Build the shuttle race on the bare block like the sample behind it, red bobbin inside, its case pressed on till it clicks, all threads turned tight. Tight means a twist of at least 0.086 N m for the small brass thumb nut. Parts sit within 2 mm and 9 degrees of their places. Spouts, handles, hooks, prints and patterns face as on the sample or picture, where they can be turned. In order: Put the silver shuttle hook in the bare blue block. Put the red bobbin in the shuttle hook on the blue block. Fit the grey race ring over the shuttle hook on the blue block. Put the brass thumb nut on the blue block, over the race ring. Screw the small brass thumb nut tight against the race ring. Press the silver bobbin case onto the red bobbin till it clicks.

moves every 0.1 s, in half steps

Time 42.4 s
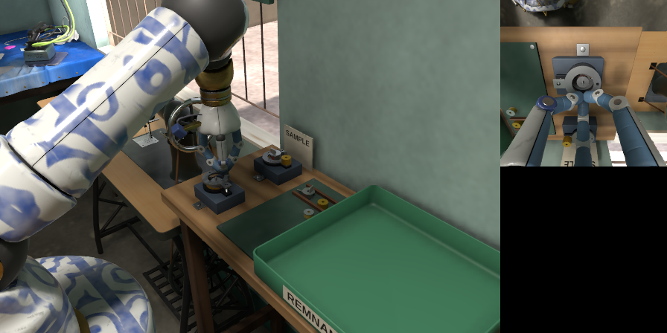C532 R476632459499600501489499599001t500492645i508504645m492504645e483538384

R500506497
R499508498500498500500
R500506500
R500506500
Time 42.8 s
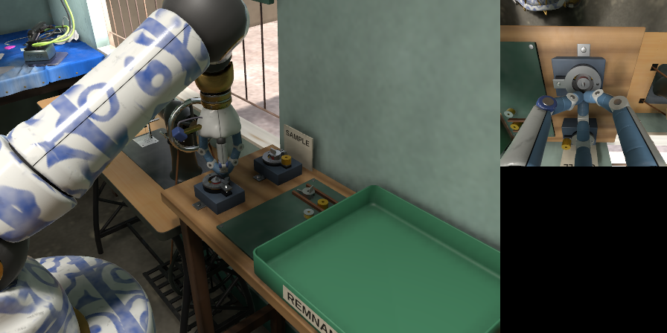C532 R476634459499600501488499599001t500492645i508504645m492504645e483538384

R500504500
hold
R500500500
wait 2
R500504500
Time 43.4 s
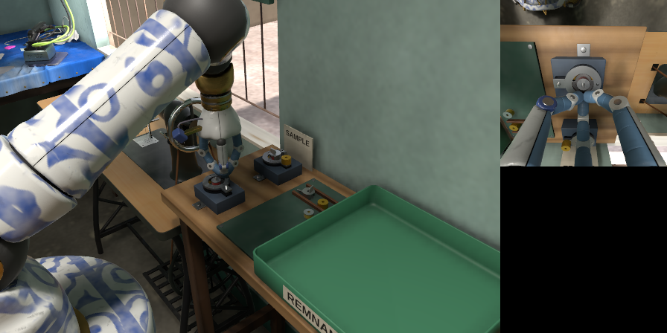C532 R476634459499600501488499599001t500492645i508504645m492504645e483539384

R497506500
R497506500499500498500
hold
hold
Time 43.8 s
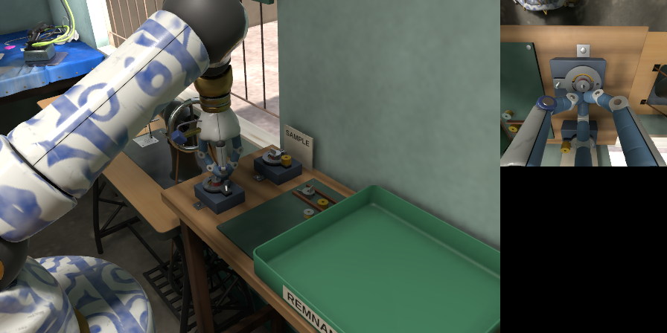C532 R476635459499600501488499599001t500492645i508504645m492504645e483539385

hold
Rt500503498i494497496m507497496
Rt500494500i503503499m497502499
Rt500488501i509506501m491506501
Ri511507502m490507502
hold
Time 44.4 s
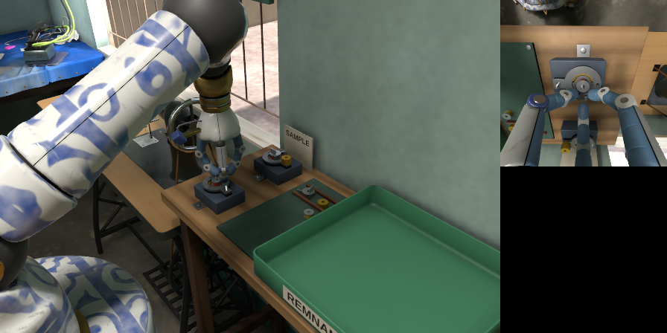C532 R476635459499600501488499599021t500481646i516509646m484509646e483539385

Ri504502501
hold
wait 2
R500492500t500497500i502502500m497502499
R502486499
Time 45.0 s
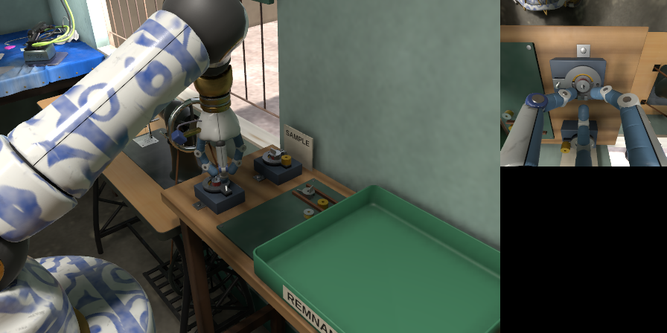C532 R476635459499600501488499599025t500480646i518510646m482510647e483539385

R506476498500494500500i502501500m498501500
R513472497498486501500
R531478490498470501500
R550488482500450500500e530512470
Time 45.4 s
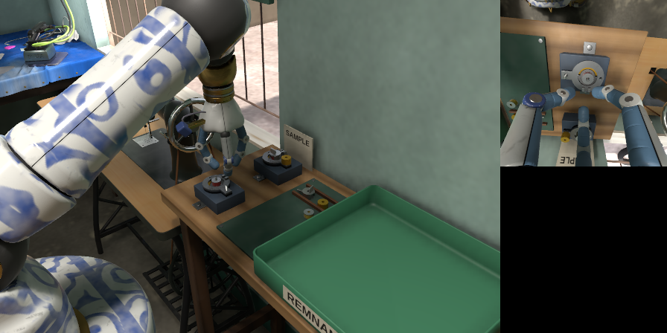C532 R479630458499600500477500597030t500477646i520512646m480512647e484537382

R571494473501428502500
R586500469498412501500
R593502465498404501500
R592502467500402500500e540532460
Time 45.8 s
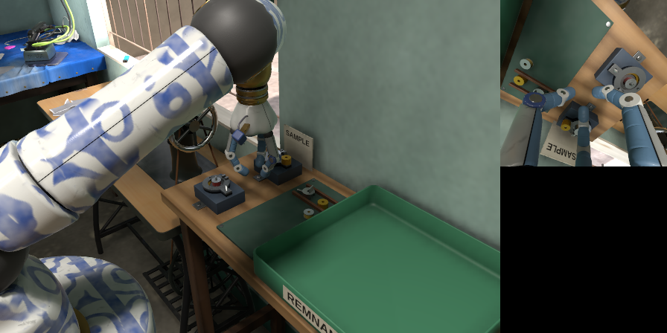C532 R496630452499600501426499567030t500477646i520511646m480512647e492543374

R594498467500402500500e538536461
R594500467500402500500
R587506468500408500500
R580512471500414500500
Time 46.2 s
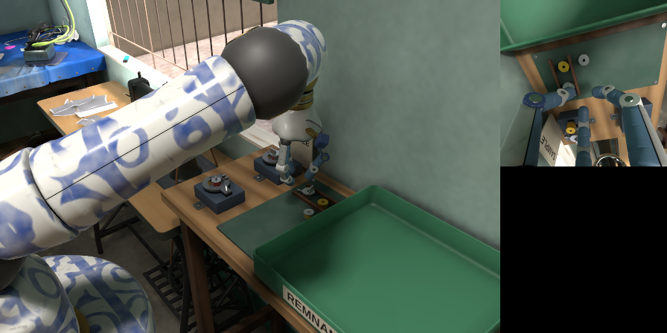C532 R516630445498600501400498503030t500477646i520511646m480512647e499550367

R562522478500432500500
R544530485500452500500e512534493
R524528491500474497500e509526495
R509520495500490497500
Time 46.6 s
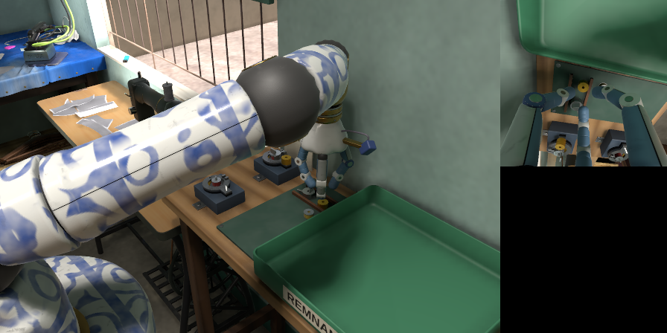C532 R526635441498600501406499467030t500477646i520511646m480512647e502557365

R502508499
R500502500500500500500
hold
hold
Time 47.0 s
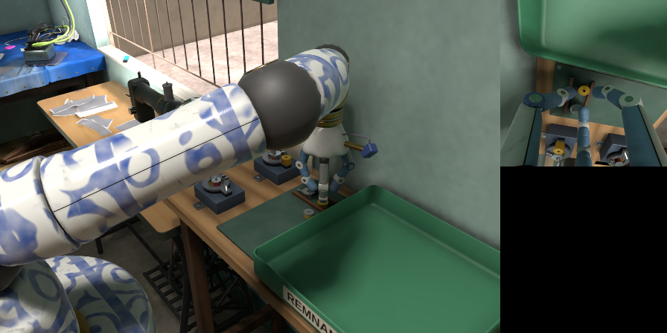C532 R527636441499600502406500465030t500477646i520511646m480512647e502557365

R499504498
R499508498
R500512500
R500514500
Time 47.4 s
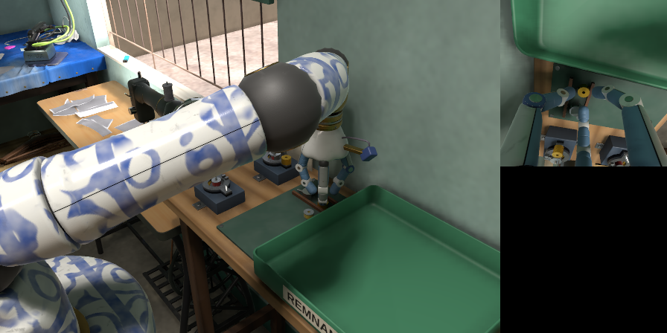C532 R527638441499600501406500466030t500477646i520511646m480512647e502558365

R500516500
R500516500
R500512500
R500508500
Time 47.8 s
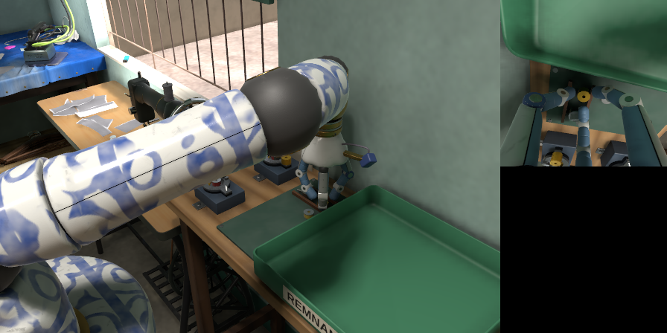C532 R527641441499600502406500466030t500477646i520511646m480512647e503559365

hold
R500502500
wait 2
Rt500502501i498499500m503499500
Rt500504501i496498500m504497500
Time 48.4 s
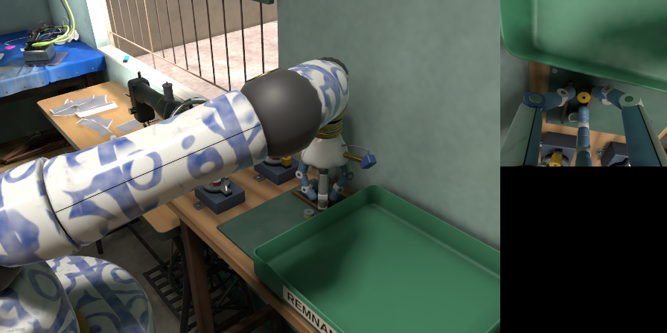C532 R527642441499600502406500466030t500477646i520511646m480512647e503560365

Rt500504500i496498500m504497500
Rt500506500i496498500m505497500
Rt500506500i496498500m505498500
Rt500505500i496498500m505498500
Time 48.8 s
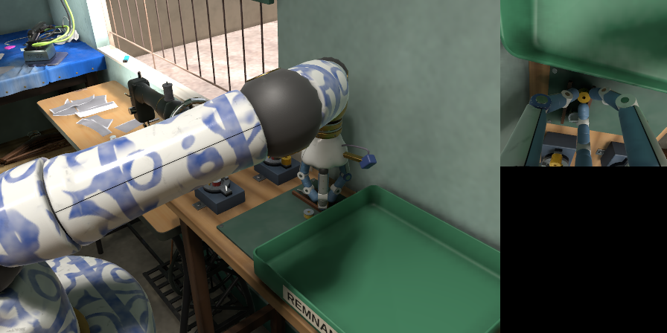C532 R527642441499600502406500466018t500484647i515509647m485508647e503560365

Rt500501500i496497500m501500500
Rt500504498i497498498m504497498
Rt500507497i493496496m508495496
Rm508495496
Rm508495496
hold
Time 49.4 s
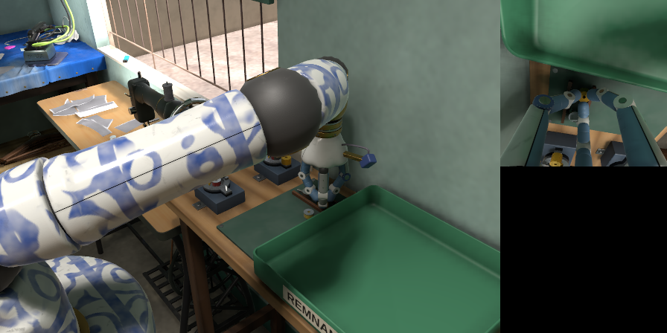C532 R527641441499600502406500466010t500488646i512507645m489506646e503560365

Rt500504498i495497498
Rt500503499i494497497m506497497
Rt500504498i493496496m507497496
Rt500505498i492496496m508496496
R500500500t500506497i491495495m509496495
R500494500i490494495m510495495
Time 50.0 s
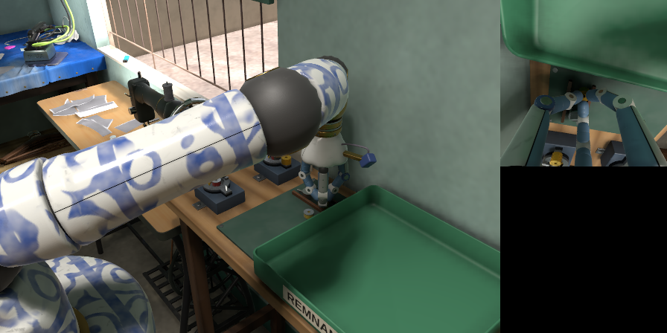C532 R527641441499600502406500466007t500490645i512506645m490505645e503559365

R500490500i490495495
R499488498t500504498i493496496m507497496
R500492500
R500496500
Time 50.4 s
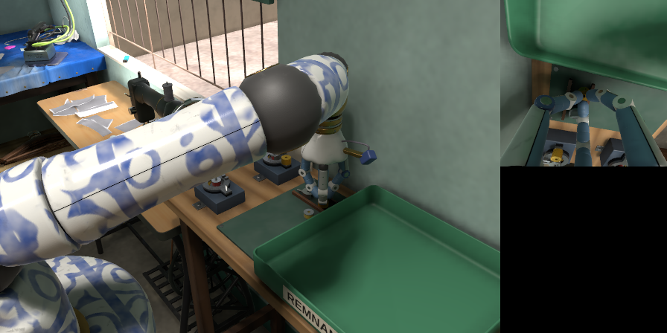C532 R527640441499600502406500466007t500490645i512506645m490505645e503558365

R500498500
hold
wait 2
R500492500
R500480500
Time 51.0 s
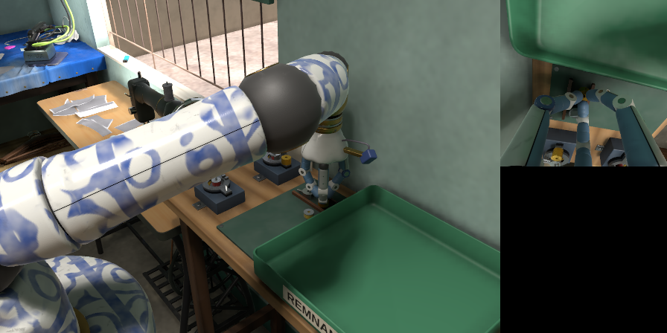C532 R527639441499600501406500466007t500490645i512506645m490505645e502558365

R497464500500498500500
R493454501500496500500
R477454503500490500500
R458464506500482500500e496478493
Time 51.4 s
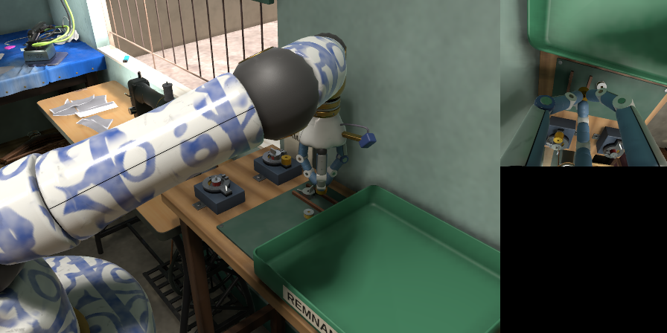C532 R524631441499600502407500462007t500490645i512506645m490505645e501553364

R434478510500470500500e498484494
R415492513500460500500
R402498516500456500500
R397498517500454503500t500505497i491495495m509496495
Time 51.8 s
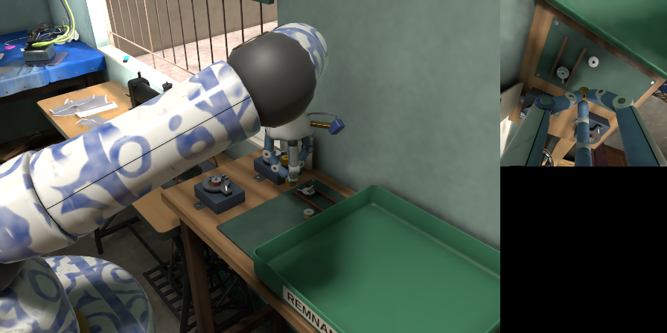C532 R508628444500600502421501439007t500490645i512506645m490505645e500549364

R396498515500454503500t500506497i490495495m510495495
R399500515500454500500t500507496i489494493m511495493e490494519
R408500513500458500500t500506497i490495495m510495495e491500520
R422500512500464503500t500505497i491495495m509496495
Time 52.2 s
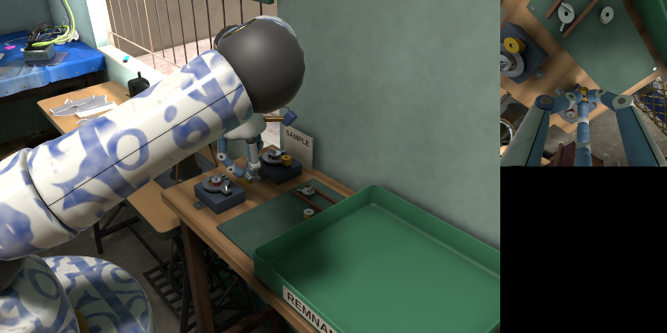C532 R486628447500600502445501417007t500490645i511506645m490505645e498547368

R445502509500474503500t500504498i493496496m508497496
R468504505500486500500
R486504501500494500500
R496504501
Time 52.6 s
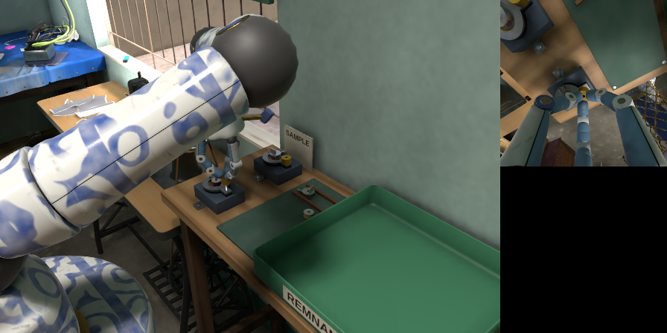C532 R478629448499600501456501410007t500490645i511506645m490505645e497547370

hold
hold
hold
R500500497
R501502494
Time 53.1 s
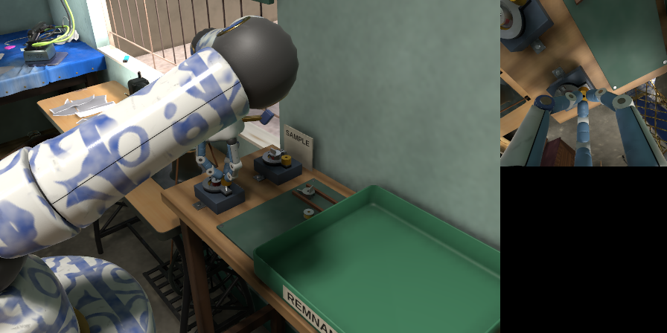C532 R478629448499600501456501410007t500490645i511506645m490505645e497547370

R500504497
hold
R500504500
R499504498
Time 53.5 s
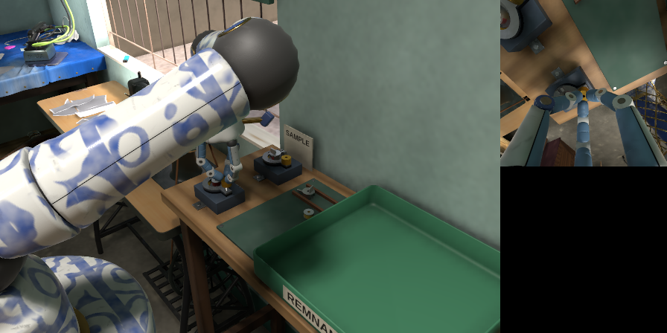C532 R478630448499600501456501410007t500490645i512506645m490505645e497547370

R499506498
R500506500
hold
hold
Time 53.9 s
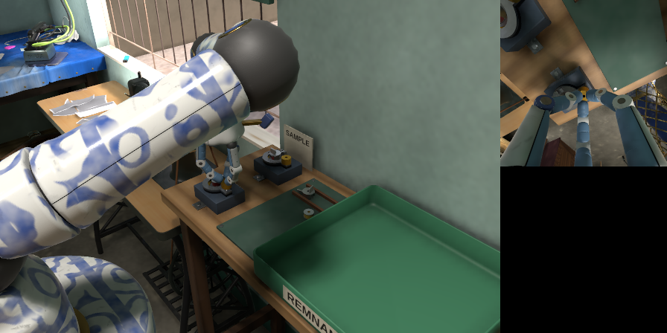C532 R478631448499600501456501410007t500490645i511506645m490505645e497548370

R500504500
R500506500500502500500
R500508500500504500500
R500506500500506500500
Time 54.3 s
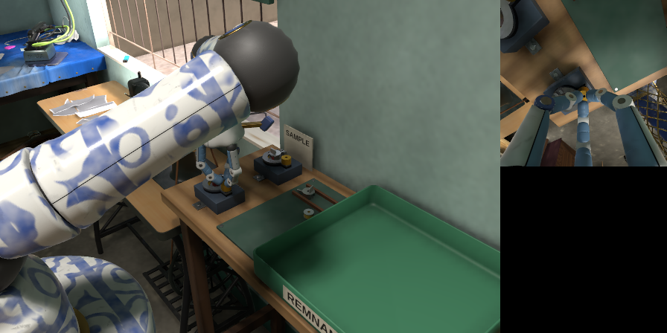C532 R478632448499600501454501411007t500490645i511506645m490505646e497548371

R502502499500524500500t500505498i492496496
R502502499500546500500t500506497i491495495m510495494
R502502499500576500500t500507496i489494494m511495493e496490501
R502502499500598500500m512494493
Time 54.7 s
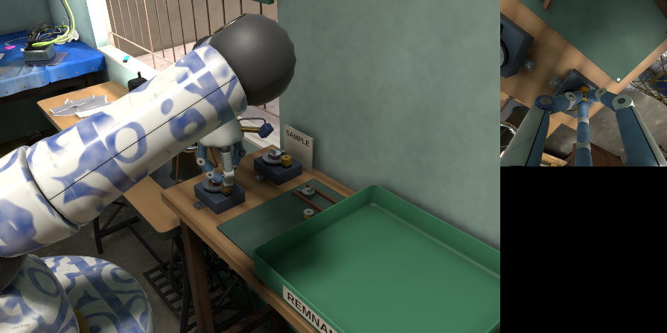C532 R478632448499600501423500437007t500490645i511506645m490505645e496546371

R502502499500608500500
R502502499500610500500e487476506
R502502499500612500500
R502502499500610500500
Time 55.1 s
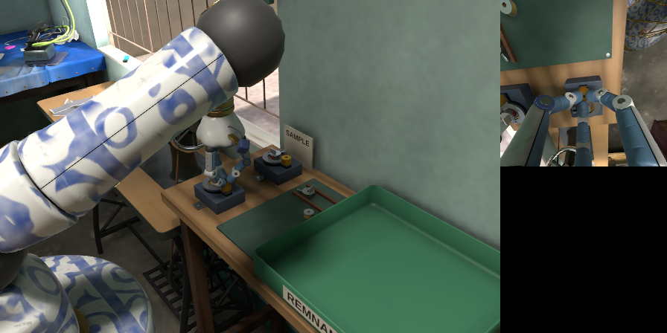C532 R478632448499600502401499511007t500490645i511506645m489505646e493541372

R500502497500610500500e484476505
R500502497500610500500
R500502497500610500500
R500500497500608500500
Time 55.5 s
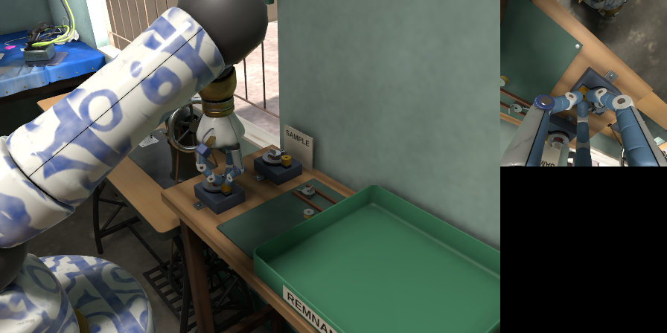C532 R478632448499600502439498579007t500490645i511506645m489505646e489536374

R500500497500610500500e481480508
R500500497500610500500
R500500497500610500500
R500500497500608500500
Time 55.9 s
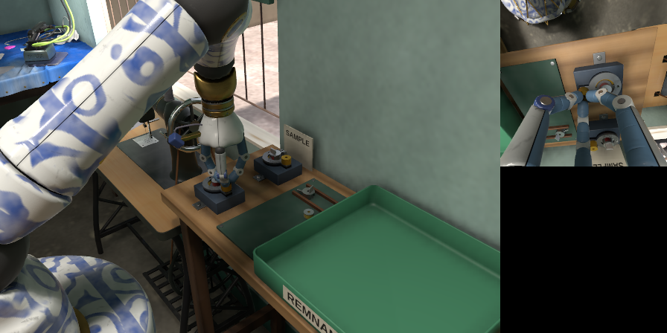C532 R478632448499600502514498599007t500490645i511507645m489505646e484531376

R500500497500608500500
R500500497500610500500
R500500497500610500500e475482510
R500500497501610502500
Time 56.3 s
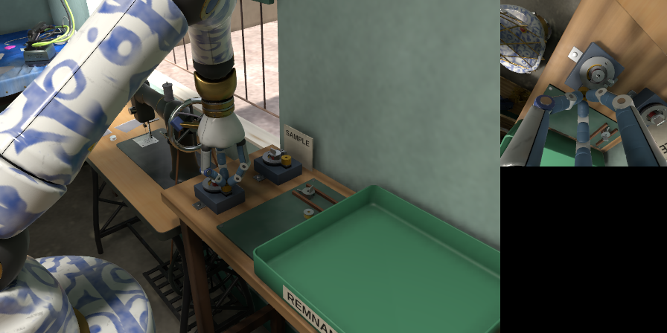C532 R478632448499600502580500559007t500490645i511506645m490505646e478526378

R500498497501610502500
R500498497498610501500
R499498498498610501500
R499498498500610500500e470486514
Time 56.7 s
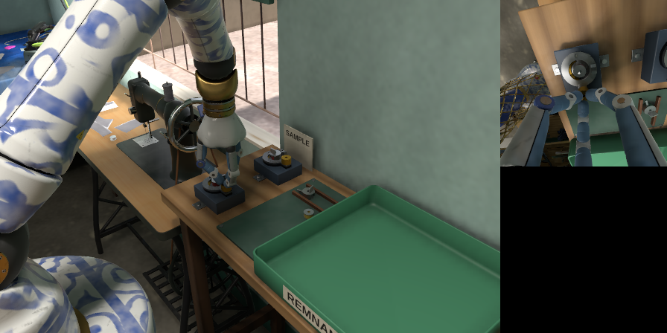C532 R478633448498600502598502482007t500489645i512505645m490505645e472522381

R499498498499610498500
R500498500499604498500
R502498499500586500500
R502498499500562500500
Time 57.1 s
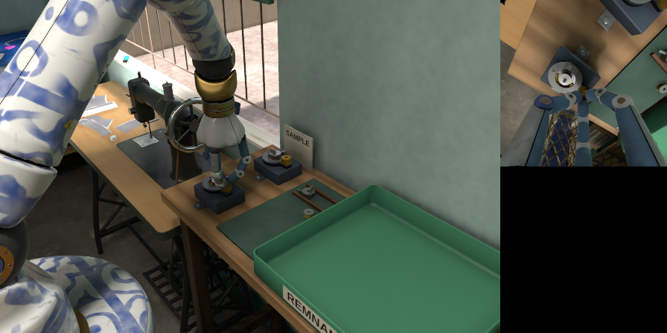C532 R478633448499600502565502424007t500489645i512505645m490504645e466520384

R502498499500534500500
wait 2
Rm511495493
Rt500503498i493498496m506498496
R502498499500496500500t500495500i501502499m498503499
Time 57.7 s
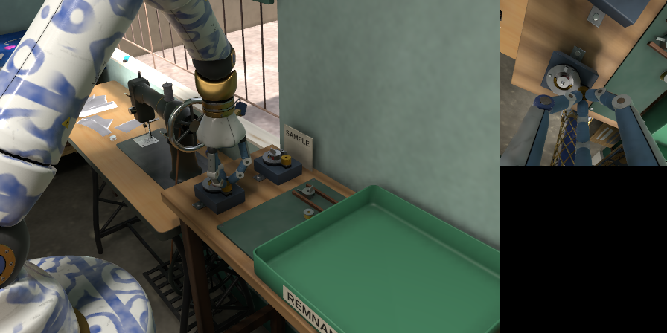C532 R478633448499600502558502418007t500489645i511505645m490504645e464520385

R502498499500492500500t500489501i507506501m491507501
R500498500500476500500t500489502i509506502m490507502e511502494
R498498501500454500500m492505502
R500500500500426500500
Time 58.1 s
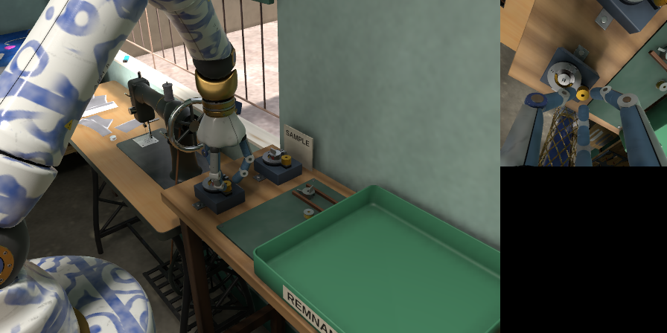C532 R478632448499600502571502430027t500478647i518511646m481511646e466520384

R500500500500406500500i501501500e528510487
R500500500500398500500
R500502500500394500500
R500502500500392500500e533518486
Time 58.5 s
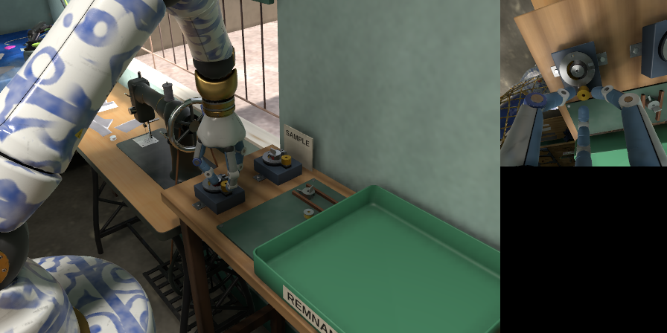C532 R478632448499600502600501495029t500477647i519511646m480511647e472522381

R500502500500394500500
R500502500500396500500
R498502501500394500500e531520488
R500502500500394500500
